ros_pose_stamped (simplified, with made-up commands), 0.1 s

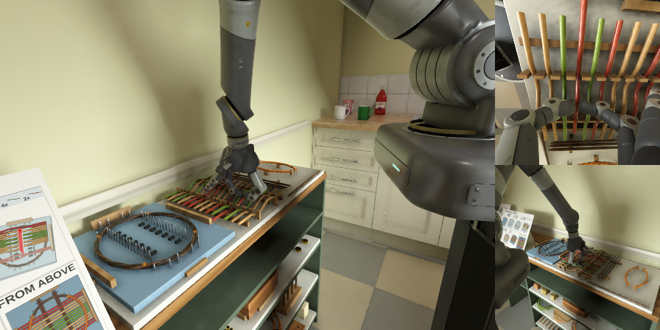R 484 -208 46, 0 -17 -99, 92 -39 6, 6, tips 0 -16 158, 30 123 158, 0 13 160, -30 125 157. Base. Camera 309 518 390, 20 -93 -31, -98 -20 -4
pose: {position: {x: 0.4845, y: -0.2081, z: 0.0462}, orientation: {x: 0.833, y: 0.547, z: -0.049, w: 0.070}}
gripper: {position: 0.0057}
thumb: {thumb_x: 0.0000, thumb_y: -0.0156, thumb_z: 0.1575}
index: {index_x: 0.0303, index_y: 0.1232, index_z: 0.1584}
middle: {middle_x: 0.0000, middle_y: 0.0134, middle_z: 0.1603}
ring: {ring_x: -0.0303, ring_y: 0.1245, ring_z: 0.1569}
base: {forward: 0.0000, left: 0.0000, turn_left: 0.000}

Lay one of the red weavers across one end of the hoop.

pose: {position: {x: 0.4837, y: -0.2093, z: 0.0411}, orientation: {x: 0.831, y: 0.550, z: -0.048, w: 0.070}}
gripper: {position: 0.0054}
thumb: {thumb_x: 0.0000, thumb_y: -0.0155, thumb_z: 0.1576}
index: {index_x: 0.0303, index_y: 0.1253, index_z: 0.1564}
middle: {middle_x: 0.0000, middle_y: 0.0131, middle_z: 0.1601}
ring: {ring_x: -0.0303, ring_y: 0.1246, ring_z: 0.1568}
